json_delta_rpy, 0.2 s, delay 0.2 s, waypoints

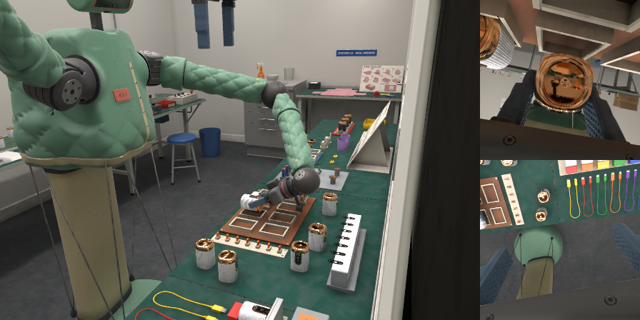R 675 -401 615, 0 0 -100, 0 -100 0, 110. L 610 25 67, -86 8 -50, -9 -100 0, 48. Camera 958 -1064 624, -33 89 -33, 94 34 -3

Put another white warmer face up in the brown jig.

{"right": {"position": {"x": -0.3, "y": 0.4, "z": 0.3}, "rotation": {"roll": -0.1, "pitch": 0.0, "yaw": 0.0}}, "left": {"position": {"x": 0.6, "y": 1.4, "z": -3.5}, "rotation": {"roll": 0.1, "pitch": -0.5, "yaw": 0.4}, "grip": 0.32}}
